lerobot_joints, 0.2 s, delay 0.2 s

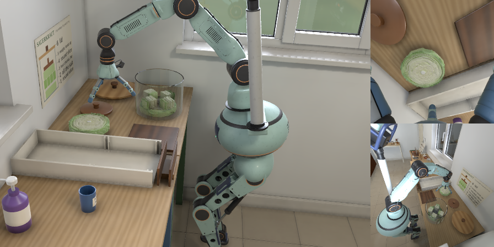R joints -12 29 82 -3 59 -108, 533 117 149, 0 -1 -100, -53 85 0, 142, tips 0 -108 128, 94 55 130, -95 55 129. Torso joints 244. Base. Camera 80 1771 924, 6 -88 -47, -99 -10 5
{"j1.pos": -12.4, "j2.pos": 29.4, "j3.pos": 82.4, "j4.pos": -2.7, "j5.pos": 59.5, "j6.pos": -108.4, "grip.pos": 100, "thumb_x.pos": 0.0, "thumb_y.pos": -107.6, "thumb_z.pos": 127.7, "index_x.pos": 93.9, "index_y.pos": 54.9, "index_z.pos": 129.6, "middle_x.pos": -95.4, "middle_y.pos": 55.2, "middle_z.pos": 129.0, "t1.pos": 244.0, "forward.pos": 0.0, "left.pos": 0.0, "turn_left.pos": 0.0}

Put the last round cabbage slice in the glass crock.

{"j1.pos": -15.9, "j2.pos": 43.8, "j3.pos": 63.6, "j4.pos": -2.6, "j5.pos": 63.3, "j6.pos": -101.0, "grip.pos": 100, "thumb_x.pos": 0.0, "thumb_y.pos": -108.8, "thumb_z.pos": 126.5, "index_x.pos": 95.2, "index_y.pos": 55.7, "index_z.pos": 128.2, "middle_x.pos": -95.8, "middle_y.pos": 55.1, "middle_z.pos": 128.5, "t1.pos": 244.0, "forward.pos": 0.0, "left.pos": 0.0, "turn_left.pos": 0.0}
